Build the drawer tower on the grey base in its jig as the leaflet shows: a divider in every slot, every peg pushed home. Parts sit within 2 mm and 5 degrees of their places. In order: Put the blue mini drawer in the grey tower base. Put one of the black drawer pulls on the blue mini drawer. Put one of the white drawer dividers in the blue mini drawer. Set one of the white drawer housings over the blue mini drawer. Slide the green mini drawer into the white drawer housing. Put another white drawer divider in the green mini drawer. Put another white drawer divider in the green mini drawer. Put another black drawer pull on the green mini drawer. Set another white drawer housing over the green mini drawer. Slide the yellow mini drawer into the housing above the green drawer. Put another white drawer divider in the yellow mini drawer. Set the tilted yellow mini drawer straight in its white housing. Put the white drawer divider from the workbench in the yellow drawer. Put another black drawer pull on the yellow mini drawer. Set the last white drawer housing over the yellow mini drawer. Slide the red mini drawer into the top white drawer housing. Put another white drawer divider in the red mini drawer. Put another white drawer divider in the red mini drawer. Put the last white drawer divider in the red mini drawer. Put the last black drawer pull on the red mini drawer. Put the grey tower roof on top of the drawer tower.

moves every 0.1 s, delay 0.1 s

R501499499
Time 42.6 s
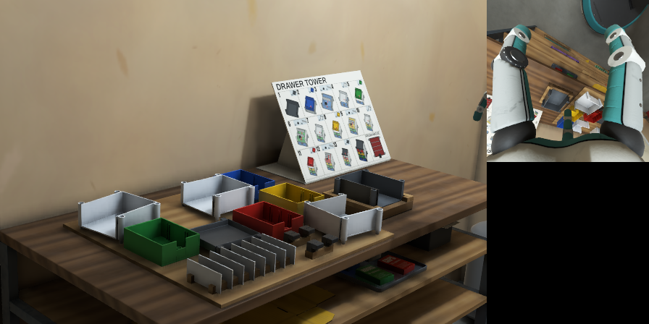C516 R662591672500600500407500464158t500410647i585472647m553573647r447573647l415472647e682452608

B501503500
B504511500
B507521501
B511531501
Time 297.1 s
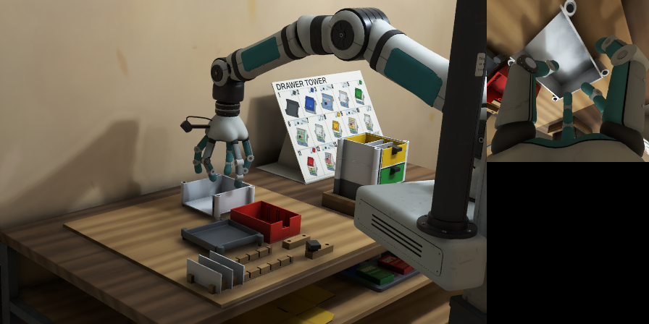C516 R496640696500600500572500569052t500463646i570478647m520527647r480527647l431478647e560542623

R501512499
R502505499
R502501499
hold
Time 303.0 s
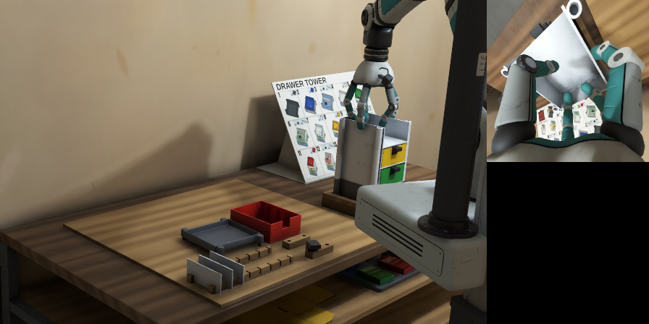C516 R586605716500600500430500571052t500463646i560482647m519526647r481527646l440483647e604509620

hold
hold
Rt500508500i510497500m495494501r504493501l490497500
Ri515495498l485495498
Ri517494497m495494501r504494501l482494497
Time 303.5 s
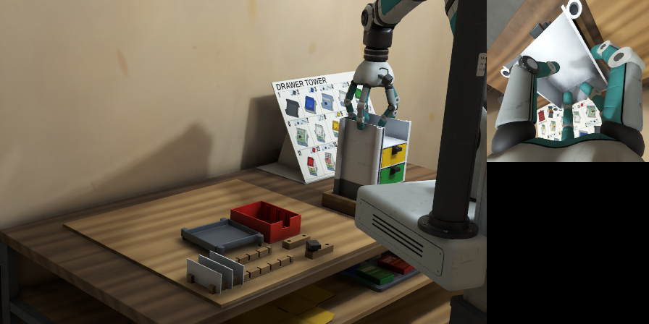C516 R586605716500600500430500571045t500468647i564481647m517524647r483524647l436482648e604509621

Ri511496498m495494500r505494500l488495498
Ri504498500m496494500r505494500l495497500
Ri500499502m496493500r505494500l500499501
Rm496493500r504494500l502500501
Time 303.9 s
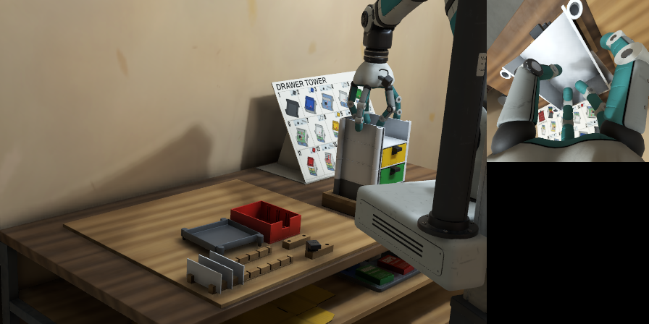C516 R586606716500600500430500571030t500471646i578476645m512517648r488517648l421476646e604509620

Rm495492498r505493499
Ri499500500m493491496r506492497l502500500
Rm494492496r506491496
hold
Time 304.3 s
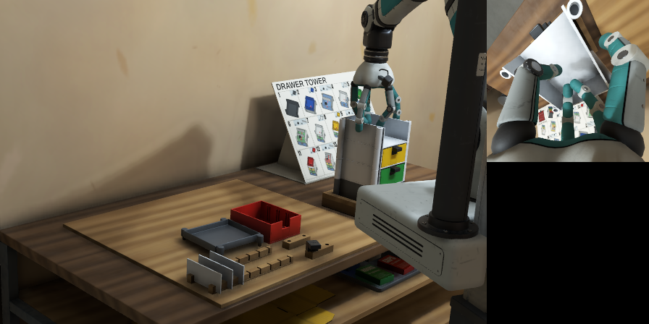C516 R586606716500600501430500571017t500471646i576476647m507508646r493508646l424476646e604509620

Rm496497498
R500498499
R500489499
R500479498500501500500
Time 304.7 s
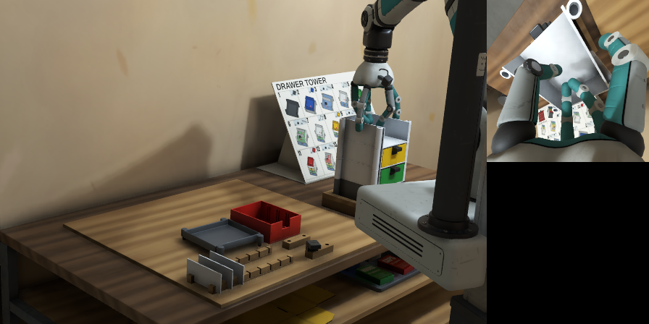C516 R586605716501600500430500571013t500471646i576476646m506504645r494505645l424476646e604509620

R494469492500505500500
R485466484500509500500
R473477473500512500500
R465493465500514500500
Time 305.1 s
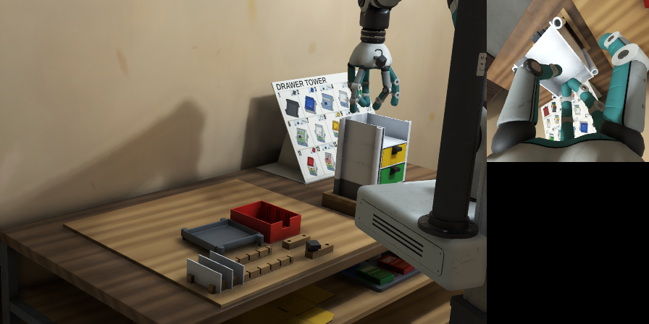C516 R581592711501600501437500578013t500471646i576476646m506504645r494504645l424476646e603505615

R462501463500514500500
R462504463499514500500
R462510464499514501500
R463516466500513501500
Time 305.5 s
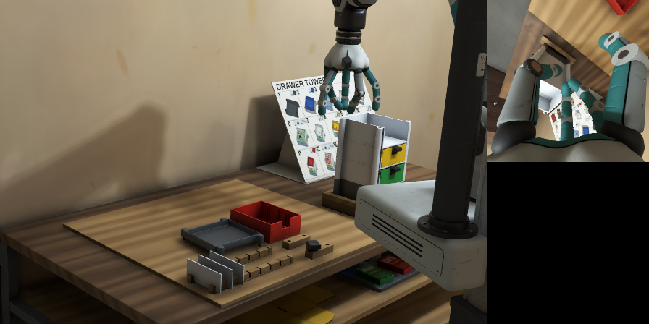C516 R563593694501600500456500590013t500471646i576476646m506504645r494504645l424476646e599499605

R465522468500513501500
R466527470500514501500
R468532473499514501500
R470534475499514501500
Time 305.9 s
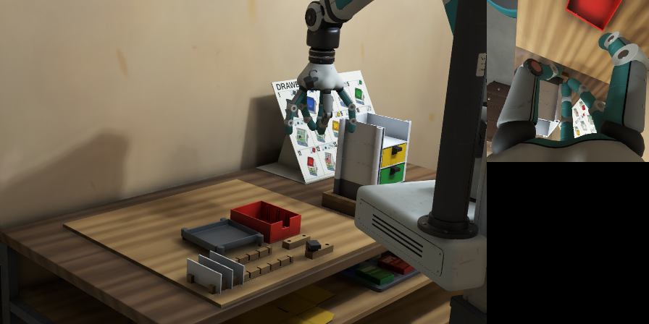C516 R547605680501600501476500597013t500471646i576476646m506504645r494504645l424476646e594498600

R470536475500514501500
R470536475500513501500
R471536476500513500500
R472534477500513501500
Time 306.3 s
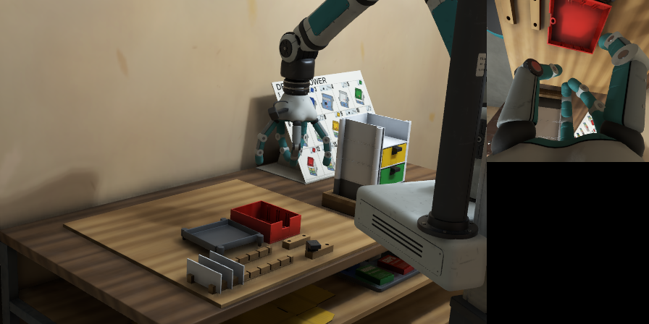C516 R533621669501600500497500600013t500471646i576476646m506504645r494504645l424476646e585501602

R476533480500511501500
R483530485500509501500
R491522492
R498514497
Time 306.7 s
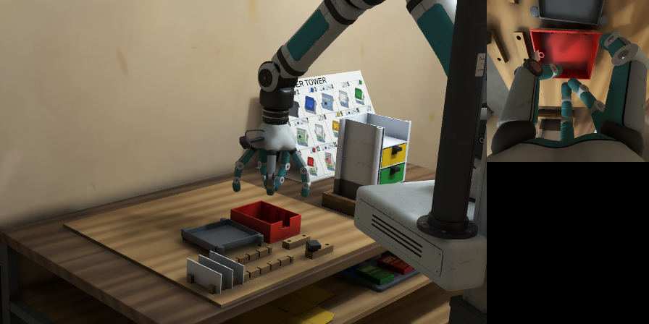C516 R523636662500600500513500599013t500471646i576476646m506504645r494504645l424476646e577507604

R501507499
R501502499
hold
hold
hold
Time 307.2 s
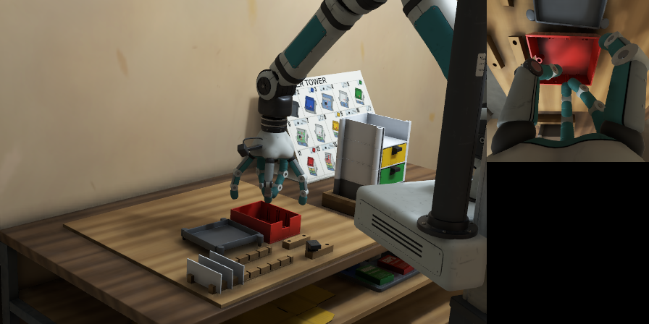C516 R523639661500600500513500599013t500471646i576476646m506504645r494504645l424476646e575509605

hold
hold
R502498500
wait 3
Ri484505502l516505502
hold
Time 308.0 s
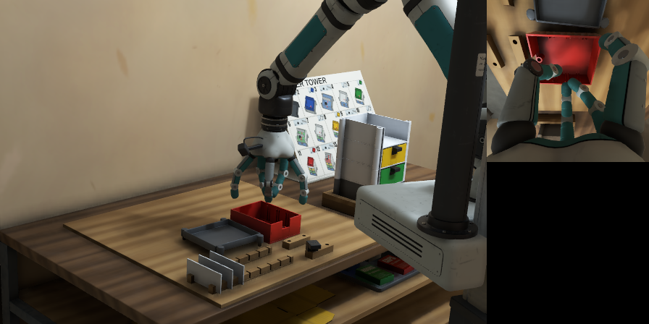C516 R523638662500600500513500599013t500471646i576476646m506504645r494504645l424476646e575508605

Ri486504501l514504501
Ri491503499l509503499
Ri493502499l507502499
Rl504501499
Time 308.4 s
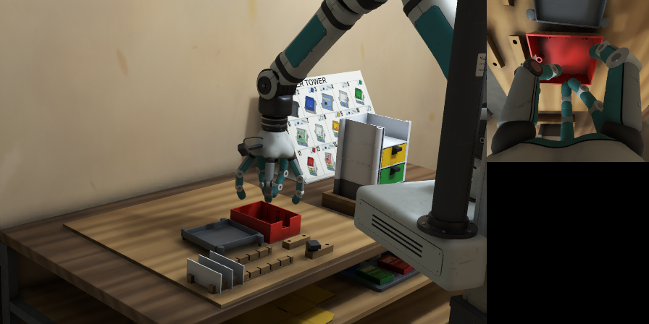C516 R523638662500600500513500599013t500471647i559481648m506504645r494504645l442481648e575508605

hold
hold
hold
R500505500
R499512501
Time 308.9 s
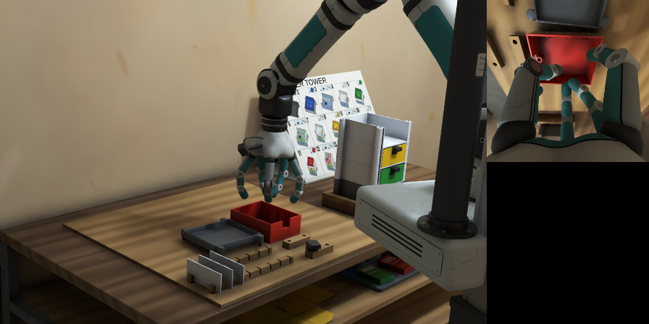C516 R523639662500600500513500599013t500471647i555482647m506504645r494504645l446482647e575508605

R498517502
R499519502
R500516501
R501510500
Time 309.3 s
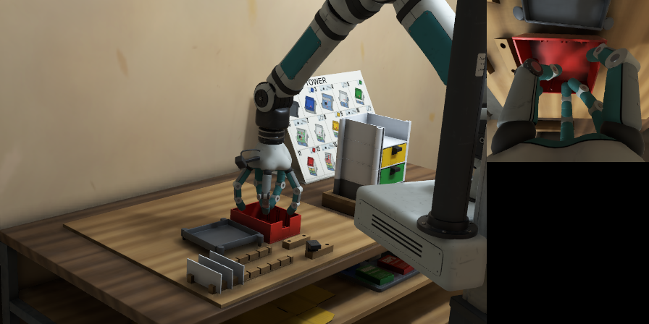C516 R522647663500600499513500599013t500471647i555482647m506504645r494504645l446482647e572513608

R501503499
hold
hold
hold
Ri516495499l485495500
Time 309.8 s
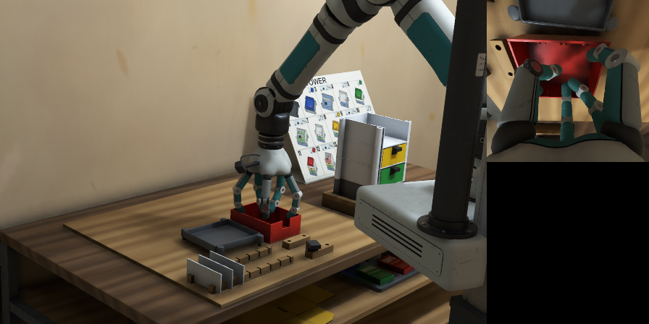C516 R522649662500600500513500599013t500471647i555482647m506504645r494504645l446482647e571514609

hold
Ri514495499l486495499
Ri512496499l487496499
Ri516496497l482496497
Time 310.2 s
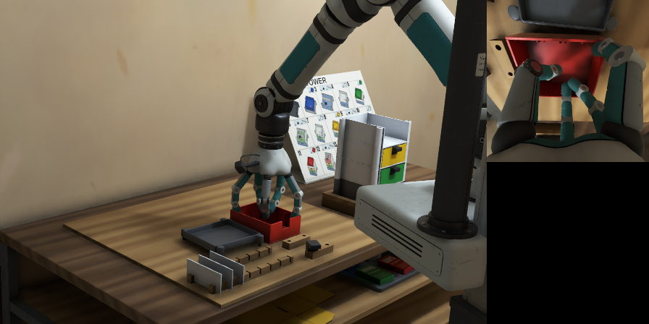C516 R522649663500600500513500599013t500471647i564478647m506504645r494504645l437478647e571514609

Ri520497496l480497496
Ri521499495l479499495
Ri522501495l479500495
Ri522503495l478502495
hold
R501500500
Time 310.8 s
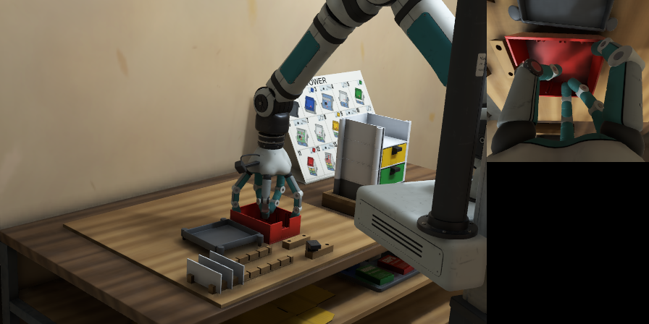C516 R522649662500600500513500599013t500471647i565479648m506504645r494504645l436479648e571514609

hold
R501499500
R501495500e499496500
R501487500e499487500
R502478499e500480500
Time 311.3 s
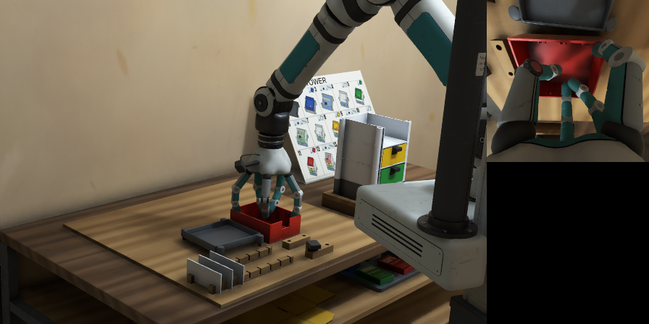C516 R522648663500600500513501599013t500471647i564481648m506504645r494504645l435480648e571513609

R502474499e500477499
R501474500e500478499
R501477500e499480500
R501484500e498483502
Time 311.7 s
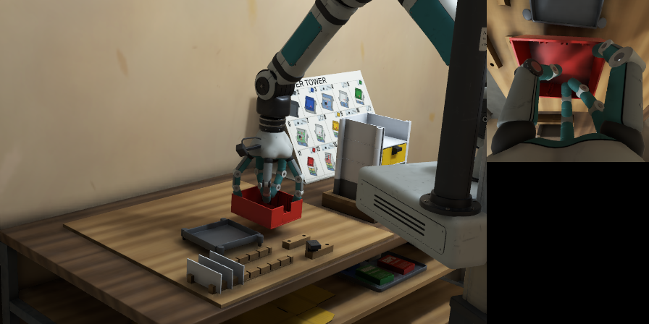C516 R522638663500600500513500599013t500471647i565481648m506504645r494504645l435481648e571503609

R501493499
R501498499
hold
hold
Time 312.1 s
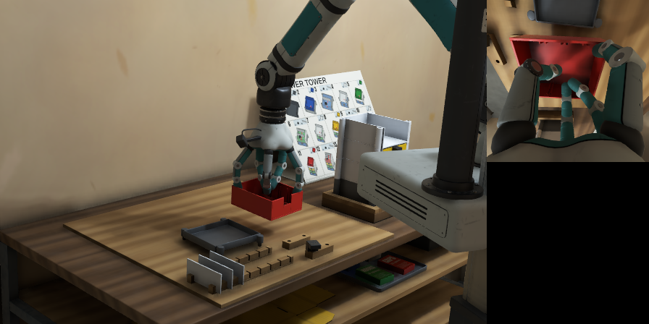C516 R522634663500600500513500599013t500471647i565481648m506504645r494504645l435481648e571499609

hold
R502488500
R503476501
R508464505
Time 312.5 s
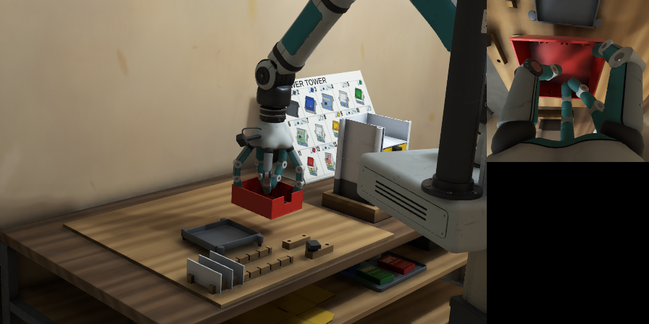C516 R522632663500600500513500599013t500471647i565481648m506504645r494504645l435481648e572498609

R515456509
R524456516499501501500
R531461521
R534464524499500500500
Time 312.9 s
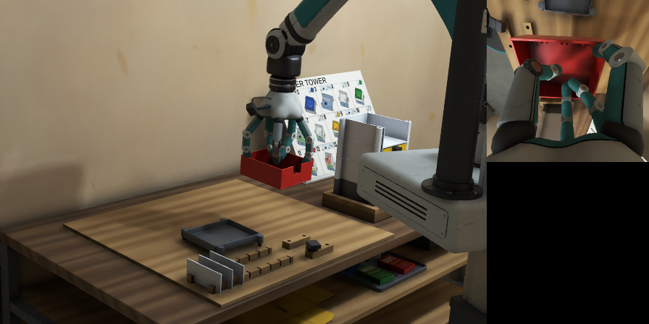C516 R528615667499600500513501599013t500471647i565481648m506504645r494504645l435481648e580490604

R534464524499500500500
R535465524499500501500
R536466524
R537469526499500500500
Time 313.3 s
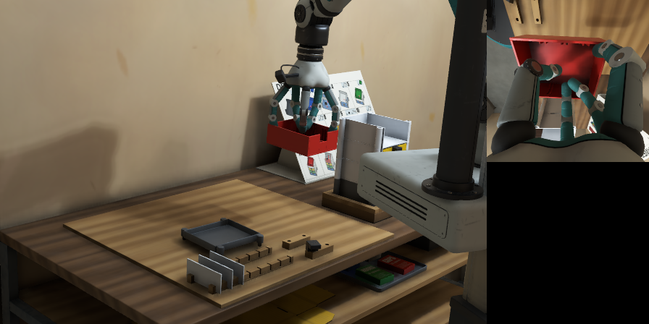C516 R543599678498600498513502599013t500471647i565481648m506504645r494504645l435481648e590486603

R539473528499500500500
R540479530
R541483531500500501500
R542488532499501501500
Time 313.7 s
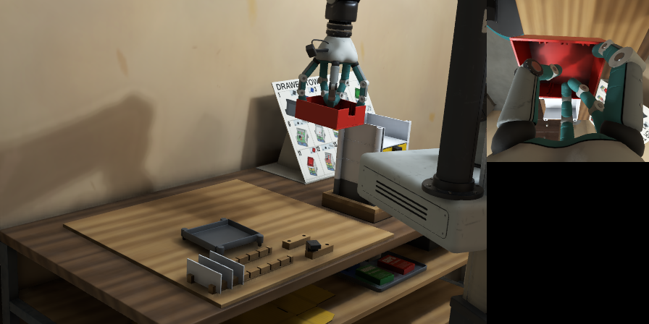C516 R559587691497600497513503599013t500471647i565481648m506504645r494504645l435481648e597485606

R543492533
R543496533500500500500
R542499532500500500500
R537504528
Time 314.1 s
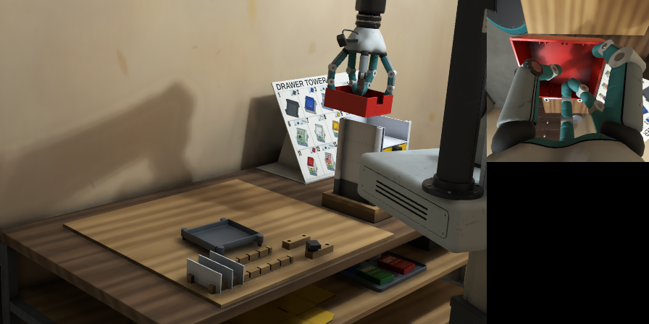C516 R578584706496600496514505599013t500471647i565481648m506504645r494504645l435481648e603489614

R529508523500500500500
R517510513
R507511505
R503506500
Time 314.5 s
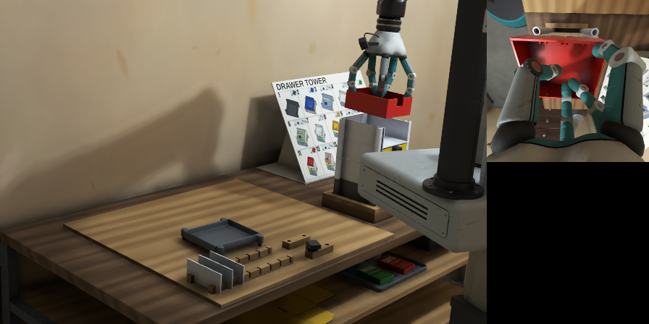C516 R590588716495600495513506599013t500471647i565481648m506504645r494504645l435481648e607496622

R501501499
hold
hold
hold
hold
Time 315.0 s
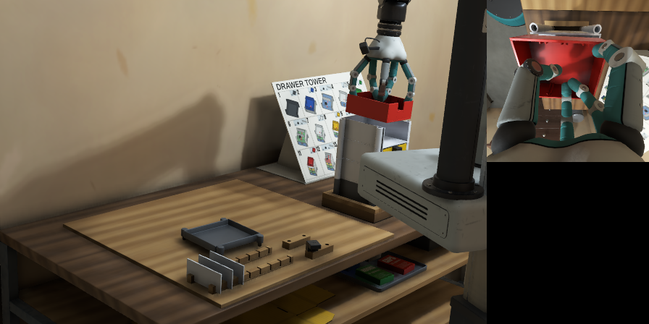C516 R591590717495600495514505599013t500471647i565481648m506504645r494504645l435481648e607496623

hold
R500499498
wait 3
R501500499499500501500
R501502500497499501500
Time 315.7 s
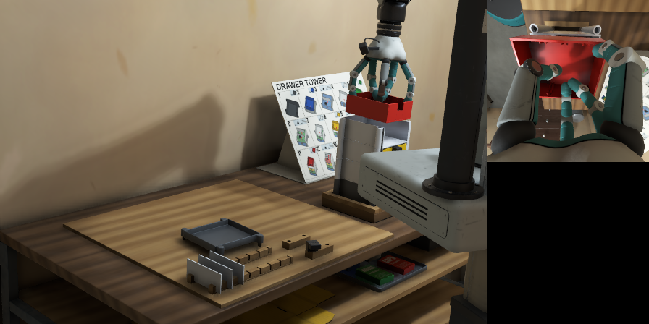C516 R591590716495600495514506599013t500471647i565481648m506504645r494504645l435481648e607496623

R500504500496498501500
R500505500497499501500
R501504499
R501504499
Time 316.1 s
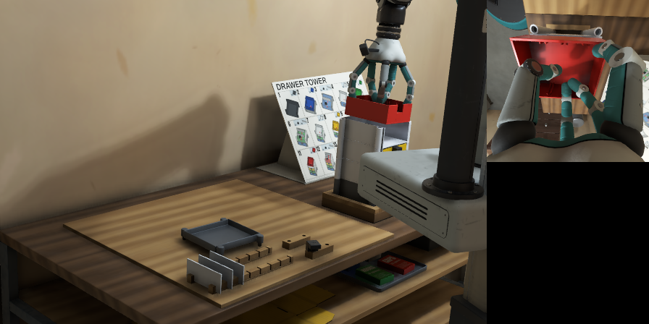C516 R590592717494599490512510599013t500471647i565481648m506504645r494504645l435481648e607499626

R502502500
R503501501
R502501500501500499500
R499501498502500497500
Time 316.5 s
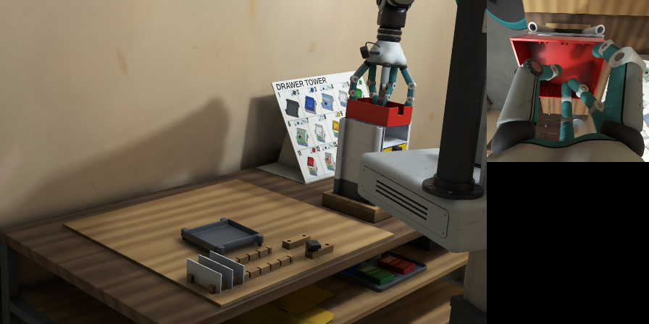C516 R591593717494599491512510599013t500471647i565481648m506504645r494504645l435481648e607500627

R498502497503500496500
R498503498504500497500
R499503498
R500503499
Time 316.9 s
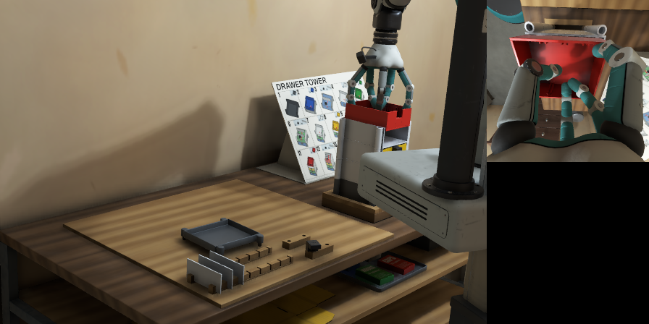C516 R590595717499600495512505599013t500471647i565481648m506504645r494504645l435481648e606498625

R501504499
R501505499
R500505499
R500504499
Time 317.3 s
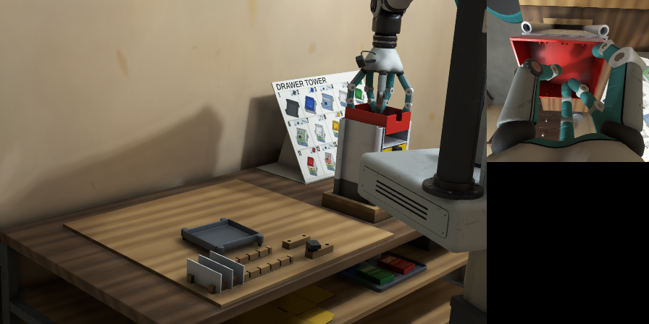C516 R590597717499600495512505599013t500471647i565481648m506504645r494504645l435481648e605498625

R501504499
R501505499
R501505499
R501504499
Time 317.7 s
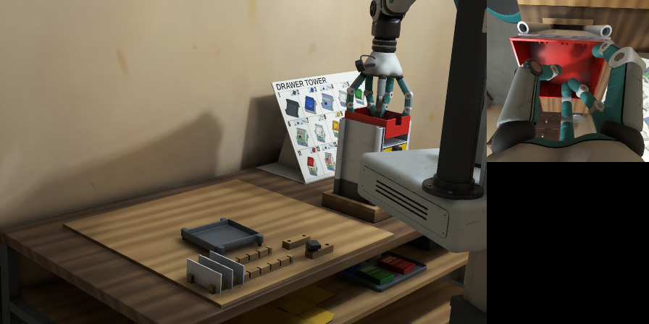C516 R590600717499600495512505599013t500471647i565481648m506504645r494504645l435481648e605499626

R501504499
R500504499
R500504500
R499504501
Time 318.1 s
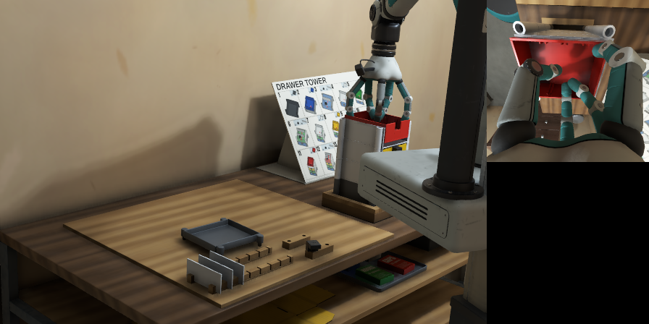C516 R590602717499600495512505599013t500471647i565481648m506504645r494504645l435481648e605500626

R499503501
R499503500
R500502499
R501502499
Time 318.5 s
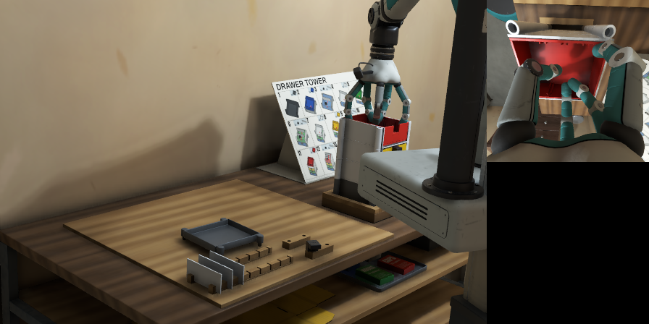C516 R589604717499600495512505599013t500471647i565481648m506504645r494504645l435481648e605501628

hold
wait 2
Ri483502499l515502499
R500499499500500500500i482502500l516503500
Ri483502500l516502500
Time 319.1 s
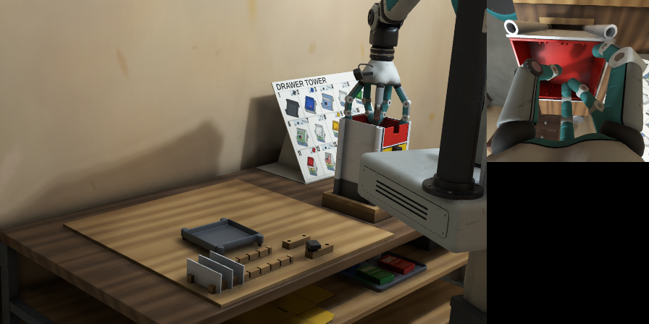C516 R589605717499600495512505599013t500471647i564482647m506504645r494504645l436481648e605501628

hold
hold
hold
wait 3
R501490499t500503500i496502499m506513501r494512501l505503499
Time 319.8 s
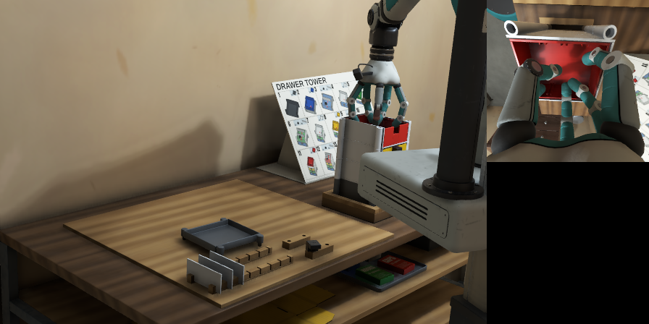C516 R589605717499600495512505599013t500471647i547484647m506504645r494504645l452483648e605502628

R500479498500499500500t500505500i493503499l508504499
R495469491500492500500t500505500i490504499l510504499
R489466482500485500500t500505500i489504500m503504501l511504499
R481477470501481500500t500504500i489504500l511504500
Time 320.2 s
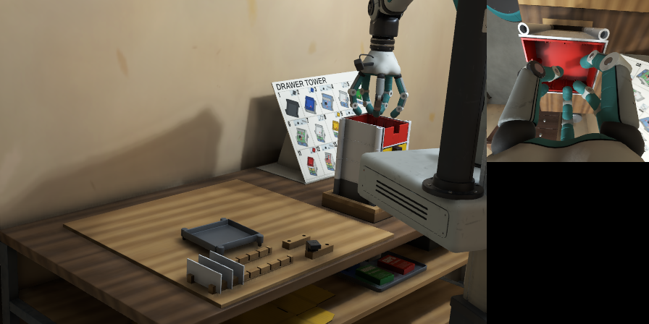C516 R588597716499600495507505600025t500476647i541486647m511515646r489515646l459486647e605498625

R475492461501479500500i489504500l511504500
R471500457500478500500i489504500l511504500
R471501457500478500500i489504500l511504500
R472502457500479500500t500503499i498501499m498497499r502497499l503501499
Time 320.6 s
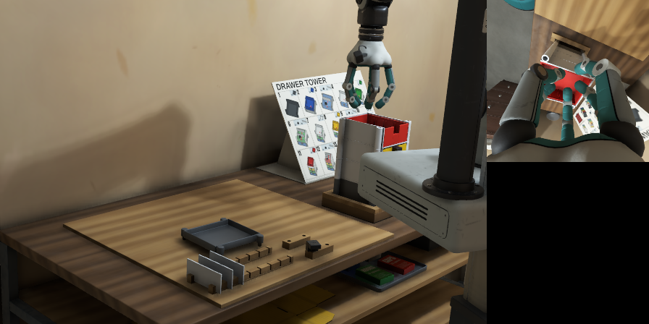C516 R578592700501600497475503597025t500479647i528491647m512516646r488516646l472491647e601488612

R472504457500479500500t500508496i492502495m493491495r507491495l508502495
R471507458499478500500t500499500i497501500m500501500r500501500l503501500
R472509458499478501500t500499500i498501500m499500500r501500500l503501500
R472512459500479501500t500503499i494502498m497496498r503496498l507502498
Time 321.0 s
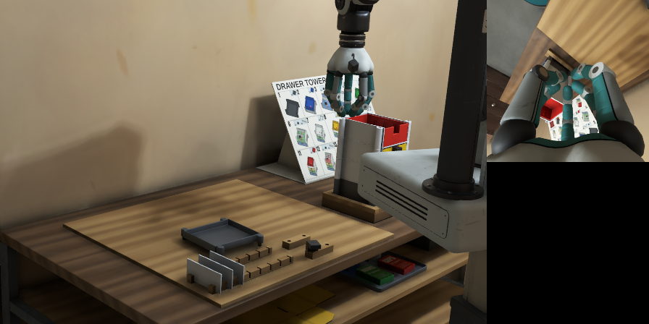C516 R565594681502600498445503583013t500484644i520493644m508511644r491511644l480493644e598482601

R472514460500479501500t500498501i499500501m502503502r498503502l501500501
R472515461500478501500
R472516462500478501500
R473517461500479501500
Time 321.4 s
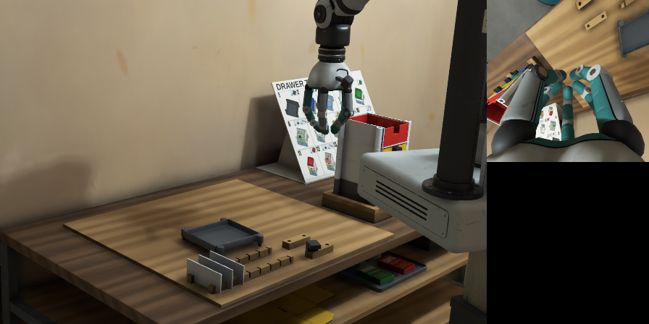C516 R551600663502600499420503560019t500481646i519494646m510514646r490514646l482494646e595479593

R473517461500479501500m501501500
R473517461500478501500
R472517462499478501500
R472517462499479501500
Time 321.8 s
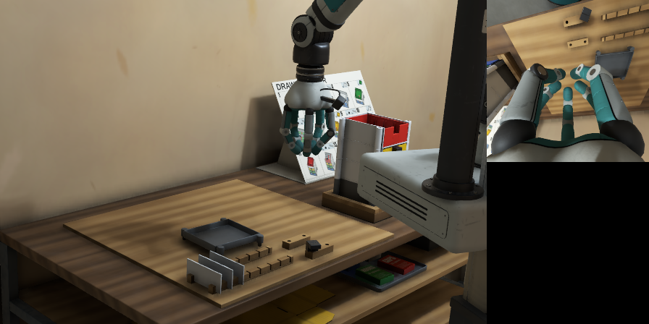C516 R539608646502600500405502530024t500480646i519494647m512516646r488516647l481494647e590479589

R472517461500479501500
R473517461500478501500
R473517461500478501500
R472517461499479501500
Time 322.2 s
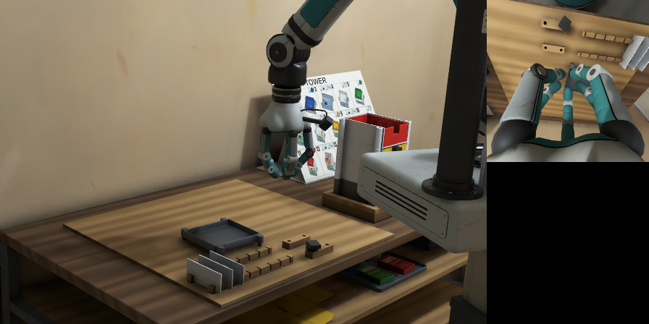C516 R526617629502600501400502497024t500480646i519494647m512516646r488516647l481494647e582481586

R472517462499479501500
R473517462500478501500
R473517461500478501500
R473517461499479501500
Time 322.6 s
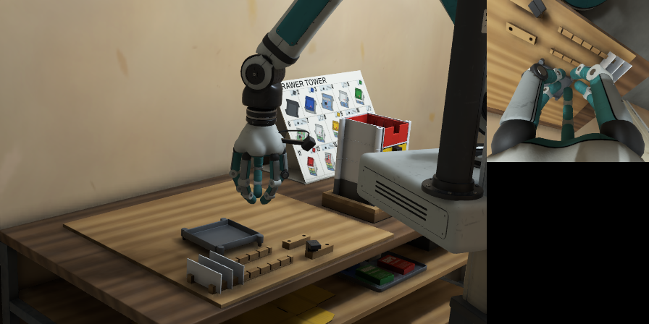C516 R513625612501600501407502464024t500480646i519494647m512516646r488516647l481494647e572485582

R473518464499480501500
R480521472499483501500
R487523481499487501500
R494520490
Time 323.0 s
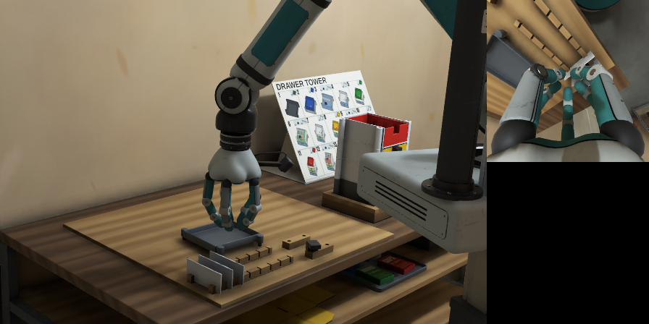C516 R501634596501600501422501437024t500480646i519494647m512516646r488516647l481494647e561491578

R498514496500498501500
R501506499
hold
R502499500
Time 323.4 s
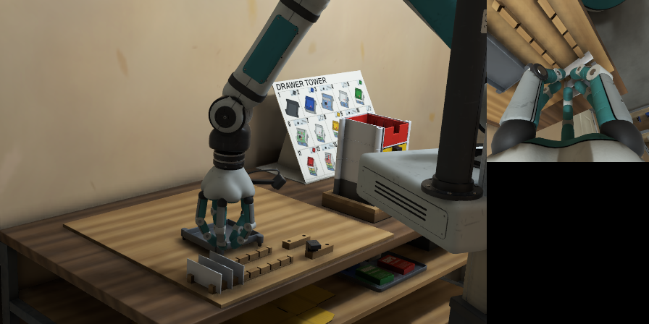C516 R499641593500600500426500433024t500480646i519494647m512516646r488516647l481494647e557495578

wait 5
R501499500
hold
hold
R503504498500499500500
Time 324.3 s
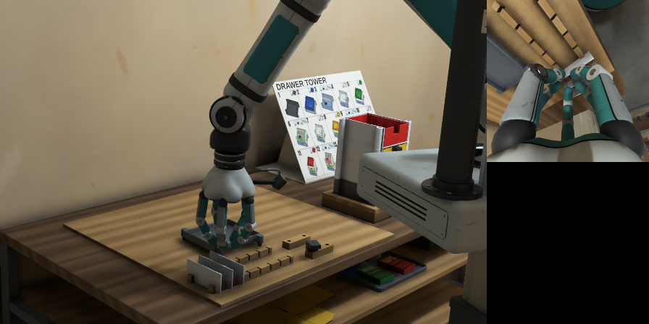C516 R499641593500600500426500433024t500480646i519494647m512516646r488516647l481494647e557495578

R505509497500498500500
R505515496500497500500
R504517496500496500500
R503513498
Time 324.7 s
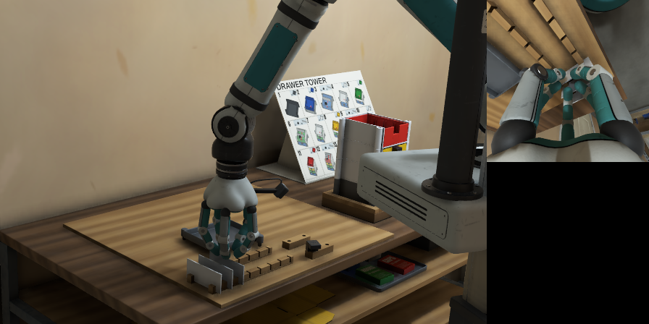C516 R501646592500600500429500430024t500480646i519494647m512516646r488516647l481494647e555497578

R502508499
R501503500
hold
hold
